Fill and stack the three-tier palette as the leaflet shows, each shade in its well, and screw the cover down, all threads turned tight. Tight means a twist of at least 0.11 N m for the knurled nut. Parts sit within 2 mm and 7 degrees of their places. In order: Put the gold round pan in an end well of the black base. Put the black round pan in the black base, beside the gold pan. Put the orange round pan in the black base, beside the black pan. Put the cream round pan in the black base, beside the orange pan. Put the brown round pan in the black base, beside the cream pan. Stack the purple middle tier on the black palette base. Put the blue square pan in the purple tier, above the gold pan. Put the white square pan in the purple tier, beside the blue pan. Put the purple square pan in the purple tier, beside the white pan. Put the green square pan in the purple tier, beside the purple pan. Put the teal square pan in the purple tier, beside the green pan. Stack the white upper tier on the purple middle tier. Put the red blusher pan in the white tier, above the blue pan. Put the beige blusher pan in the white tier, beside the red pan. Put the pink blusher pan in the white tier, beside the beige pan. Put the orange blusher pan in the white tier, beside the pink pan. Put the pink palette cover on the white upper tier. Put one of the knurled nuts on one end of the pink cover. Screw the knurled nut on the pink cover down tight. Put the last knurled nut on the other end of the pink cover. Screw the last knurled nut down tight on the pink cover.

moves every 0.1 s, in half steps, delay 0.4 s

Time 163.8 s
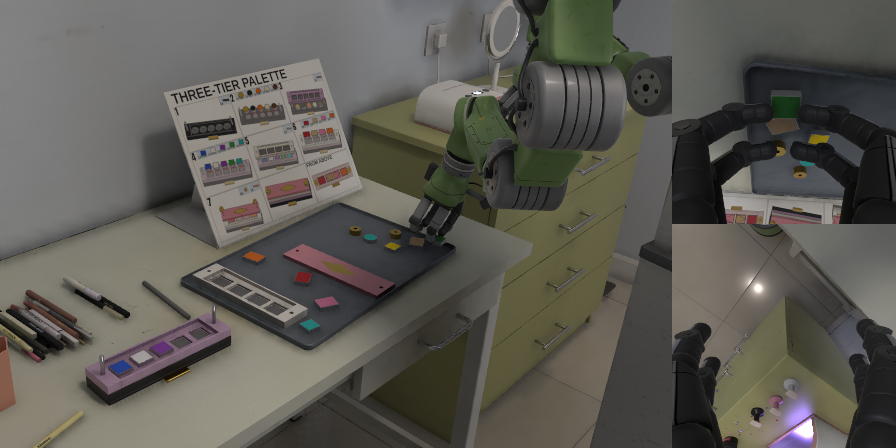C526 R604630630500600500400500498126t518426647i518574647m482574647r482426647e639584563 L551663579478597513448500415018t518518631i518484631m482487629r482513629e568598494

L401494453499470502500
L402494449499470502500
L405494444499470502500
L409494439499470502500
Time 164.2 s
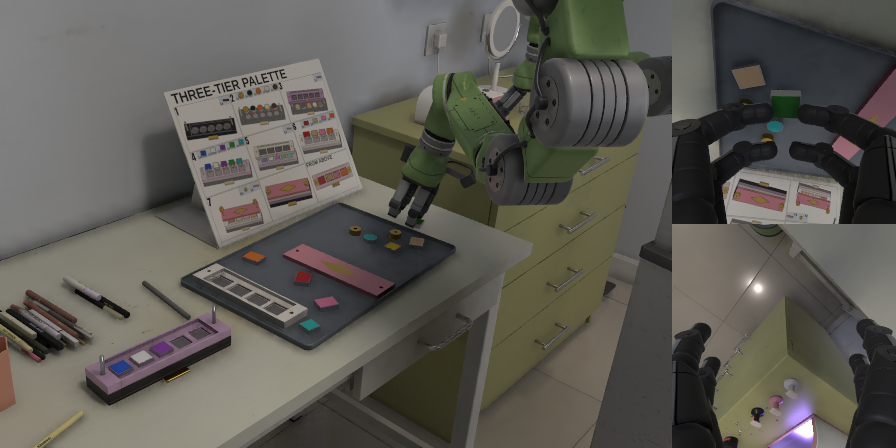C526 R604630630500600500400500498126t518426647i518574647m482574647r482426647e639584563 L534656572477597509464500407018t518518631i518484631m482487629r482513629e568597492

L414494433499470502500
L417494428499470502500
L420494422498470504500
L422494421498470504500
